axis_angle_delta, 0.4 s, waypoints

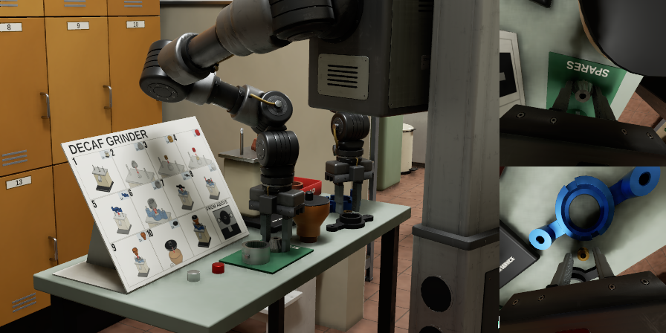R 391 -225 23, 0 0 -100, -23 -97 0, 38. L 299 98 18, 0 0 -100, -96 -29 0, 38. Base. Camera -814 1095 510, 75 -62 -21, -64 -77 0

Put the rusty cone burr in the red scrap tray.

right position: 0.8 1.2 7.6; rotation: -0.80 0.59 0.11 0.1; gripper: 5.5
left position: 0.0 0.0 0.0; rotation: 0.47 -0.88 0.06 0.1; gripper: 3.2
base: 0.0 0.0 0.0
